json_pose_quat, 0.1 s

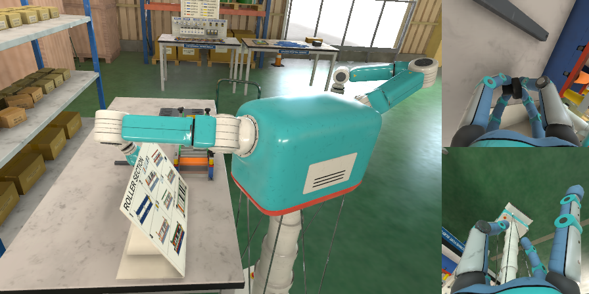R 274 -422 1067, 1 1 -100, -99 12 -1, 32, tips 0 -23 123, 92 0 112, 0 23 123, -94 0 111. L 432 414 889, -1 -50 -87, 70 -62 35, 17, tips 0 14 122, 16 0 123, 0 -16 122, -15 0 122. Base. Camera -580 625 1586, 76 -42 -49, -45 -89 6
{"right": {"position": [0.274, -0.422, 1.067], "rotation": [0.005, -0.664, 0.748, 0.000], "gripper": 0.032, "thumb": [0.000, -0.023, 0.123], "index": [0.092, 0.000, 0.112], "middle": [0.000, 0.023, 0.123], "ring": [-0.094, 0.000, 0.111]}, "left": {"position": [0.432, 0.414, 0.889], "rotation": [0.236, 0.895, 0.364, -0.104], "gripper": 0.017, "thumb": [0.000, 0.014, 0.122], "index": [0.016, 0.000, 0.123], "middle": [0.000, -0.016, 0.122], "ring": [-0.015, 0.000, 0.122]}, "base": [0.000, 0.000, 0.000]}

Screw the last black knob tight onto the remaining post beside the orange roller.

{"right": {"thumb": [0.000, -0.022, 0.123], "index": [0.096, 0.000, 0.108], "ring": [-0.097, 0.000, 0.108]}, "left": {"position": [0.447, 0.446, 0.889], "rotation": [0.238, 0.874, 0.416, -0.085], "gripper": 0.002, "thumb": [0.000, 0.007, 0.118], "index": [0.002, 0.000, 0.116], "middle": [0.002, -0.004, 0.116], "ring": [-0.005, 0.000, 0.117]}}
